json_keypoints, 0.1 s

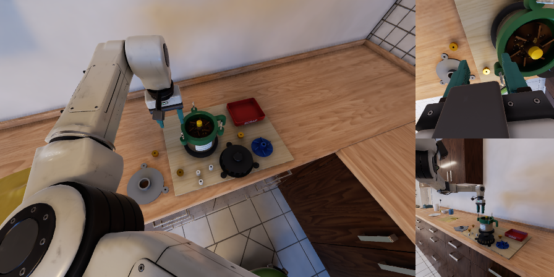R 851 218 185, -1 0 -100, 2 -100 0, 56. Base. Head -14 59. Camera 508 178 600, 50 -13 -86, -25 -97 0
{"arm": {"points": [851.6, 218.1, 304.7, 850.2, 256.0, 184.7, 851.6, 179.9, 184.8]}, "base": [0.0, 0.0, 0.000], "head": [-0.250, 1.026]}

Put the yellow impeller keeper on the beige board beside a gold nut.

{"arm": {"points": [849.5, 156.9, 303.3, 849.5, 194.6, 183.2, 850.2, 118.4, 183.4]}, "head": [-0.248, 1.025]}
